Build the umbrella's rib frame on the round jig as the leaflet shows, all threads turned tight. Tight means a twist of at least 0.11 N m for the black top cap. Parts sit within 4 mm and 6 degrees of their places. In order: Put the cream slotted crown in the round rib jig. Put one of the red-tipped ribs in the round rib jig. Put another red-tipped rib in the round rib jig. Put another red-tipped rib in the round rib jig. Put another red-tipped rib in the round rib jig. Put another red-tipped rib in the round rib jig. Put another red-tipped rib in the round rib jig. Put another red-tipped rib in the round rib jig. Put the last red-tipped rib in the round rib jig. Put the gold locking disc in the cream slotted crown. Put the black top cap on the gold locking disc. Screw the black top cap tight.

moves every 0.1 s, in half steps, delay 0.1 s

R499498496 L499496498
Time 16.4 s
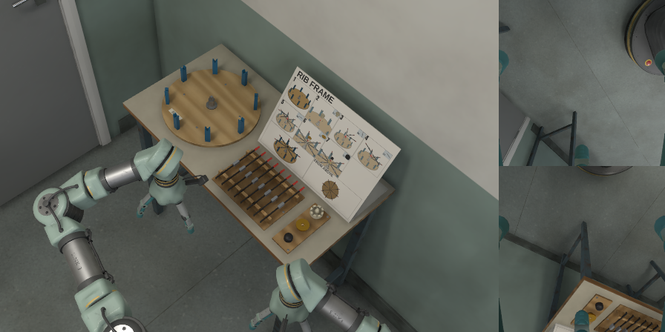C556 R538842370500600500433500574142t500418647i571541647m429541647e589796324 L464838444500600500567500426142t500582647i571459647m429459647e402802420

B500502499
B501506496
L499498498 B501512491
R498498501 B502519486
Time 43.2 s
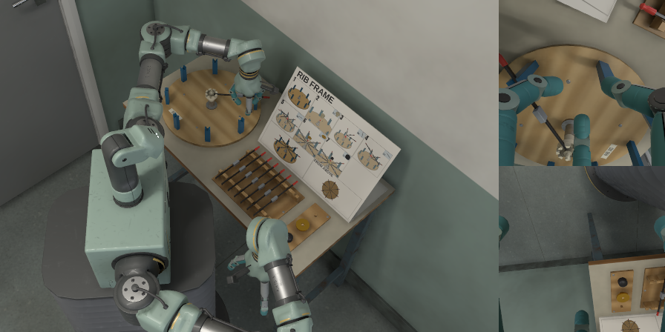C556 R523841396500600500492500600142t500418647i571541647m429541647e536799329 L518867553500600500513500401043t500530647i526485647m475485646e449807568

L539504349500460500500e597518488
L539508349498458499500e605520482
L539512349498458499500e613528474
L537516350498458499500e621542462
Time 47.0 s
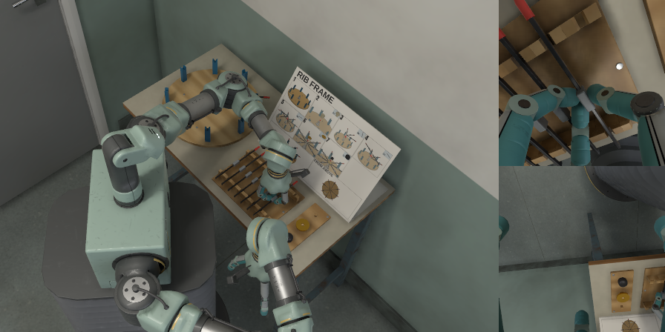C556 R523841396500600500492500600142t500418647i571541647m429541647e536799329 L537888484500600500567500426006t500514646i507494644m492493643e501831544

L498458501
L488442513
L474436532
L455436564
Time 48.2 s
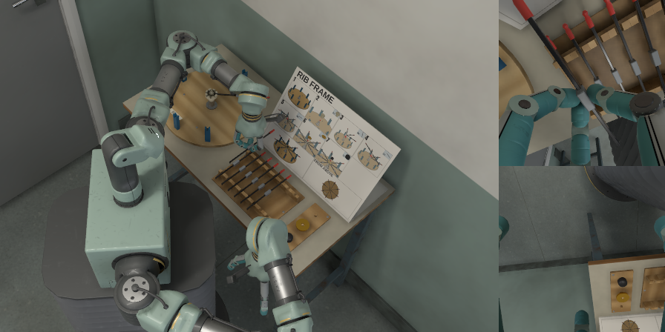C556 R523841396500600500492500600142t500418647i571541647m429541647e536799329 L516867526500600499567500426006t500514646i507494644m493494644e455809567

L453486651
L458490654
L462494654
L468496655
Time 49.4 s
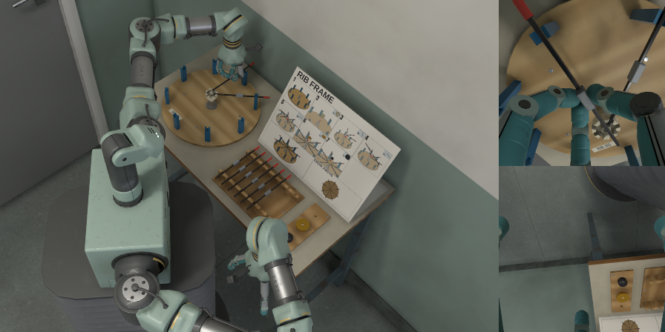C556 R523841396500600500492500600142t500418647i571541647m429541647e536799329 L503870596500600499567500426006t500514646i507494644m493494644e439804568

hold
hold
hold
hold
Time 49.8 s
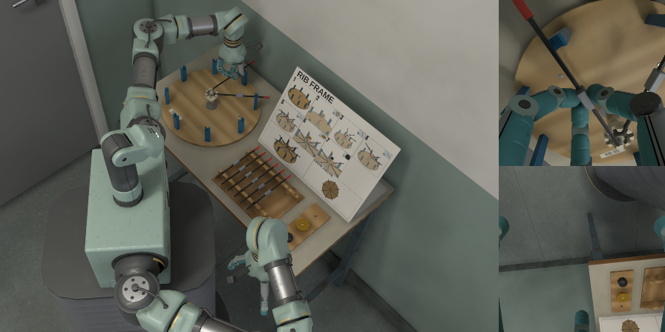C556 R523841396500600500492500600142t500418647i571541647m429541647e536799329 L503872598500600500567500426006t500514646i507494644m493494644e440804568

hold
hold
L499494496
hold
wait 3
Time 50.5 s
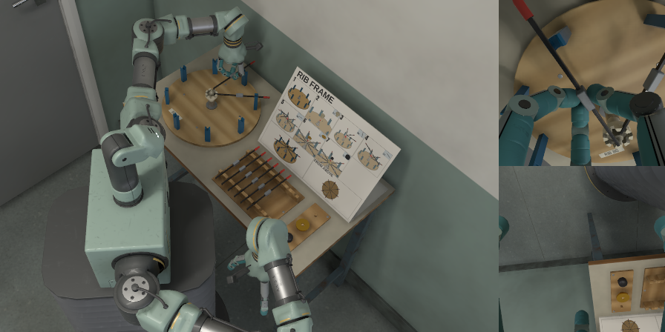C556 R523841396500600500492500600142t500418647i571541647m429541647e536799329 L503872598500600500567500426006t500514646i507494644m493494644e440804568

L497508497
L497520497500502500500
L497528497
L499528498
L499518498
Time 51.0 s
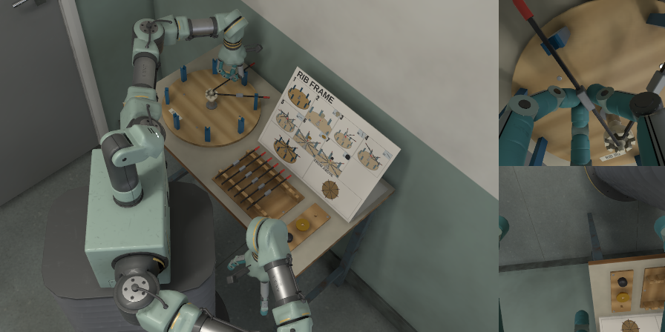C556 R523841396500600500492500600142t500418647i571541647m429541647e536799329 L503875598500600500566500425006t500514646i507494644m493494644e440804568

hold
hold
hold
L499496498t500496498i498503498m502502498
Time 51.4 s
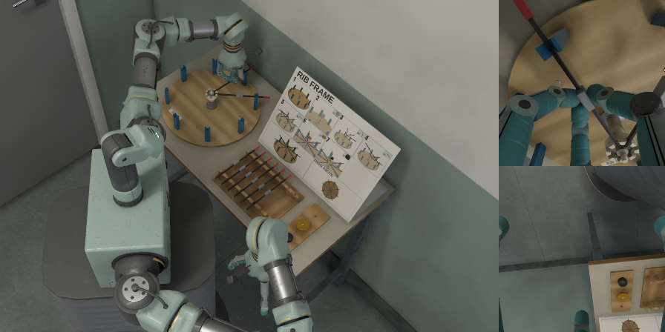C556 R523841396500600500492500600142t500418647i571541647m429541647e536799329 L503877598500600500566500425006t500514646i507493644m493494644e440805568

Lt500501500i499500500m500501500
Lt500502500i501499500m499499500
Lt500502500i503499500m497499500
L499496498t500503500i504498500m496498500
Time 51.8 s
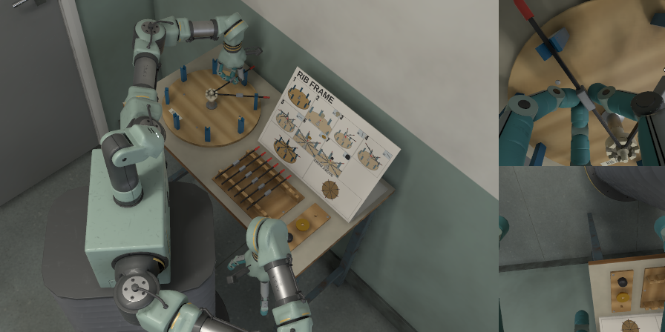C556 R523841396500600500492500600142t500418647i571541647m429541647e536799329 L503877598500600500566500425009t500516647i508493644m492493644e440805568

L499492498t500507500i509496501m491496501
L498478499t500512500i514494502m486493502
L499464496i513495502m487494502
L500456485i509496502
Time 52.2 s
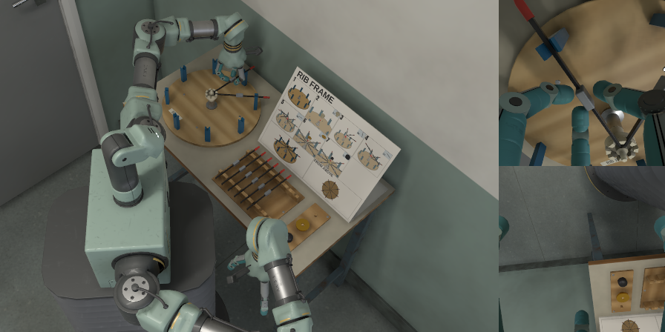C556 R523841396500600500492500600142t500418647i571541647m429541647e536799329 L503876598500600500566500425030t500526647i518488645m482488645e440804568

L505456468i505498501m495499501
L514462435
L523468405
L531478376
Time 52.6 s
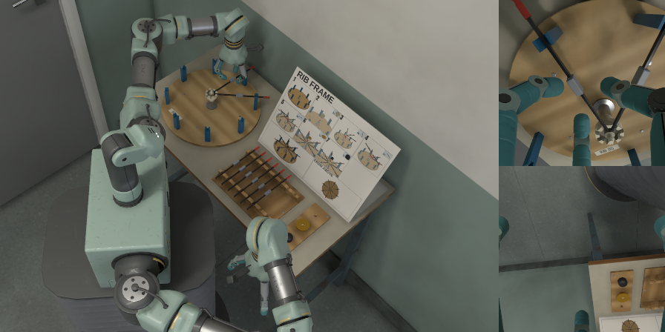C556 R523841396500600500492500600142t500418647i571541647m429541647e536799329 L505869591500600500566500425042t500529647i525485647m475486646e438803568

L534484360
L536490352
L537494350
L537500350
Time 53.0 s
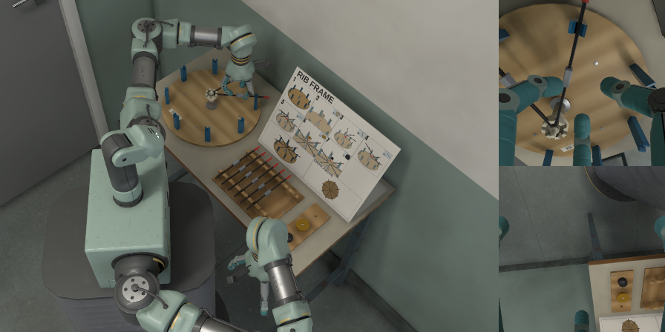C556 R523841396500600500492500600142t500418647i571541647m429541647e536799329 L511867568500600501566500425042t500529647i525485647m475486647e442804568

L537504348
L537508350e582532497
L537510350e596530490
L537512350e604532484
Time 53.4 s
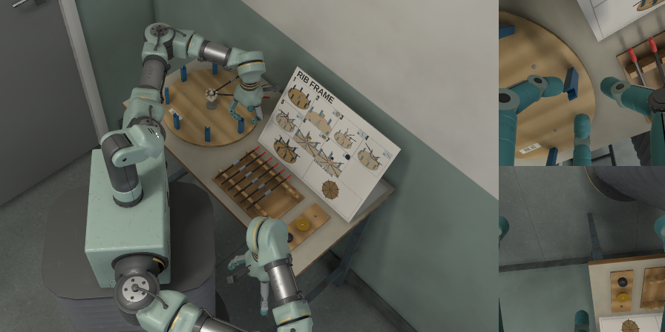C556 R523841396500600500492500600142t500418647i571541647m429541647e536799329 L518868543500600500566500425042t500529647i525485647m475486647e454809567

L537516350e615542475
L534520352
L536524354498498499500
L534528358
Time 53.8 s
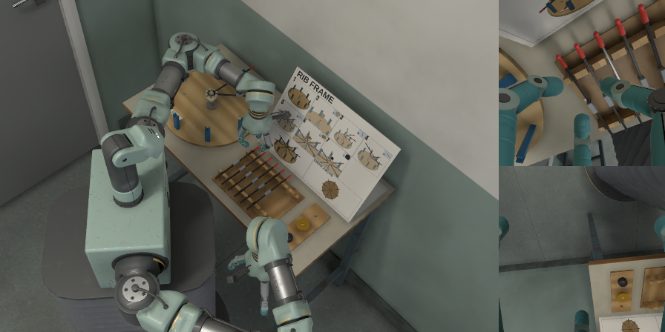C556 R523841396500600500492500600142t500418647i571541647m429541647e536799329 L525871518500600500566500425042t500529647i525485647m475486647e474817562

L532532366
L527534383
L521534404
L515530434
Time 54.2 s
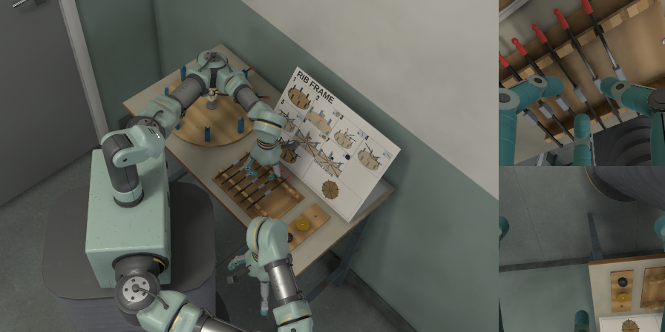C556 R523841396500600500492500600142t500418647i571541647m429541647e536799329 L530877496500600500567500426042t500529647i525485647m475486647e492824552

L507526460
L504516480
hold
hold
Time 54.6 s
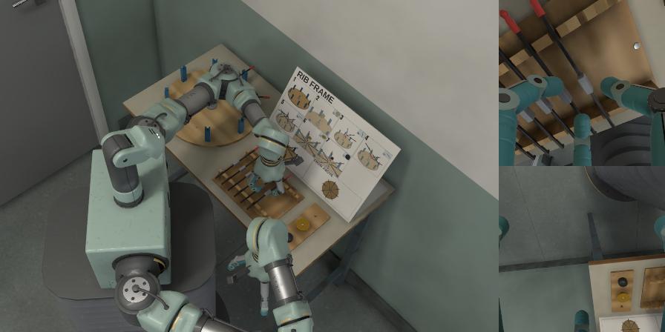C556 R523841396500600500492500600142t500418647i571541647m429541647e536799329 L532882489500600500567500426042t500529647i525485647m475486647e496828549

L498498499
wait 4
L498498501
hold
hold
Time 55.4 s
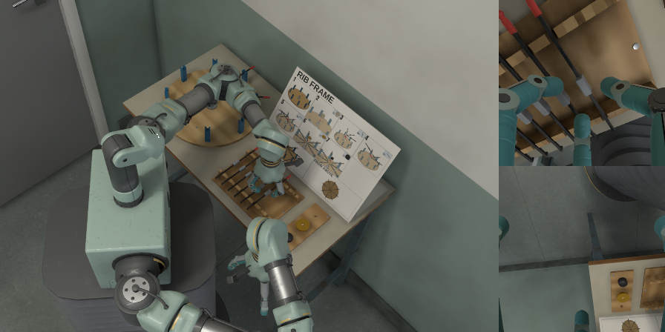C556 R523841396500600500492500600142t500418647i571541647m429541647e536799329 L532882489500600500567500426042t500529647i525485647m475486647e495828549

hold
L498514499t500496500i497502500m504502500
L498530499t500488500i490506500m510506500
L498536499t500488500i490506500m511506500
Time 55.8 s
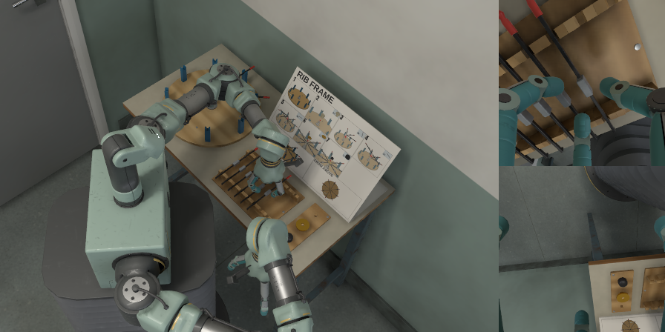C556 R523841396500600500492500600142t500418647i571541647m429541647e536799329 L532884489500600500567500426034t500525647i522487647m478488647e495829549

L498528499t500489500i489506500m510506500
Lt500497499i496502498m504502498
L499504498t500494497i492505496m508504496
L499500498t500499500i499501500m501501500
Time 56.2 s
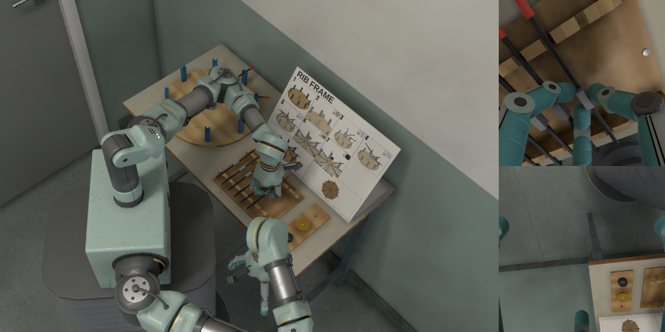C556 R523841396500600500492500600142t500418647i571541647m429541647e536799329 L532888489500600500567500426013t500515646i513492645m487493645e494831549

Lt500496499i496503499m504503499
Lt500493497i493505497m506505497
Lt500491496i491506495m508507495
Li493505496m507506496
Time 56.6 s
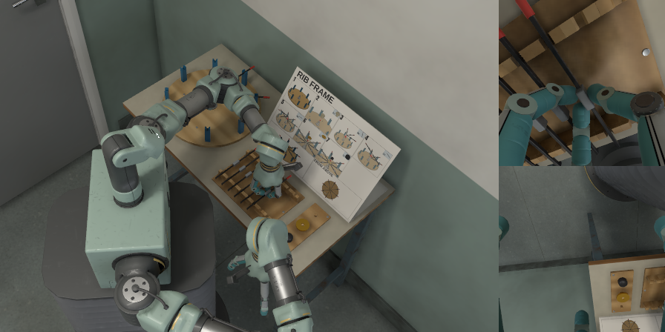C556 R523841396500600500492500600142t500418647i571541647m429541647e536799329 L532888489500600500567500426007t500514646i508494644m491494644e494831549

L498494499i495505496m507505496
L498478499i496505497
L497458503m505505497
L491440518500498500500
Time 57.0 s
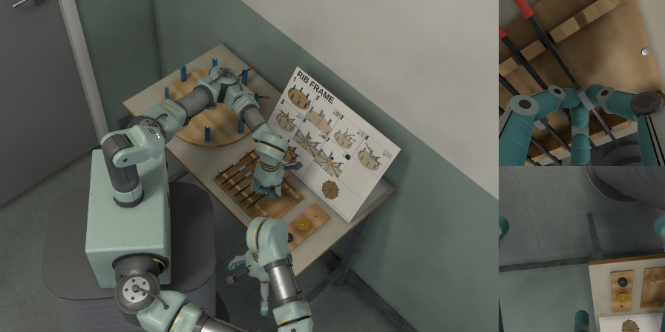C556 R523841396500600500492500600142t500418647i571541647m429541647e536799329 L532886490500600500567500426006t500514646i507494644m493494644e495829549

L483432539500496500500
L468434576500488500500
L455438608500482500500
L445448632500476500500
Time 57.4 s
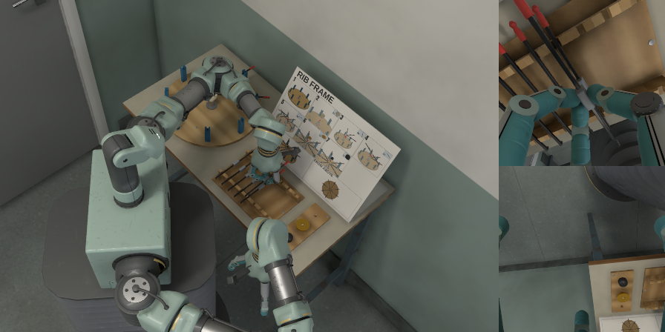C556 R523841396500600500492500600142t500418647i571541647m429541647e536799329 L528875500500600500571500430006t500514646i507494644m493494644e486822557

L440456643500472500500
L439464647502470501500
L439468649502468501500
L439474649502466501500
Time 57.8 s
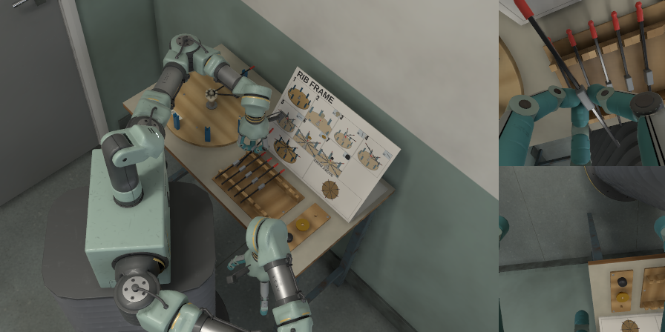C556 R523841396500600500492500600142t500418647i571541647m429541647e536799329 L518869525501600500582499443006t500514646i507494644m493494644e461812566

L439478649499466502500
L439484649500466500500
L438486651500466500500
L438490651502464501500
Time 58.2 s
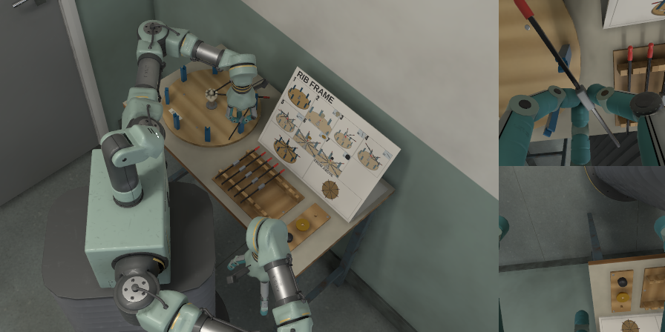C556 R523841396500600500492500600142t500418647i571541647m429541647e536799329 L508866551500600499592500460006t500514646i507494644m493494644e439803568

L438492651502464501500
L439496649502466501500
L439500649502468501500e460486493
L437506646502472501500e474494495
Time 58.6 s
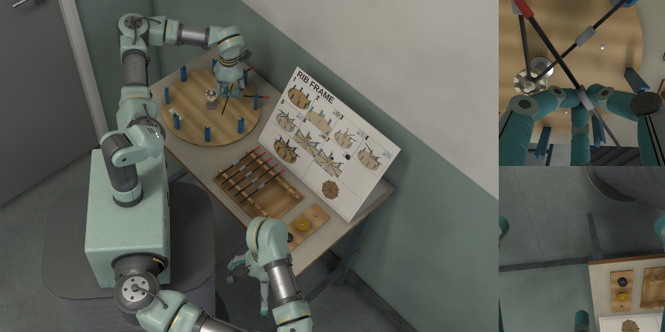C556 R523841396500600500492500600142t500418647i571541647m429541647e536799329 L498866577500600499598500480006t500514646i507494644m493494644e428798566

L441512641502474499500e492504500
L448516624502478499500
L456518602502484499500
L469522570
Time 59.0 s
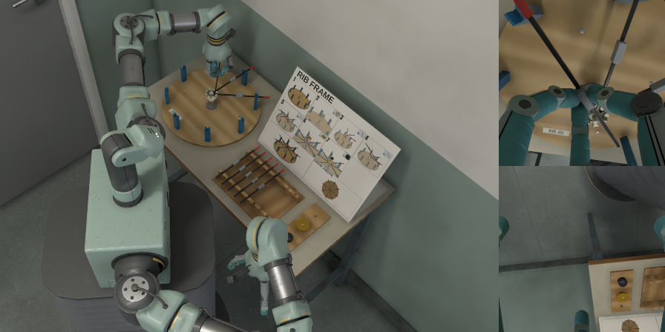C556 R523841396500600500492500600142t500418647i571541647m429541647e536799329 L489869599500600500600500494006t500514646i507494644m493494644e427798566

L479522544502496501500
L490514520
hold
hold
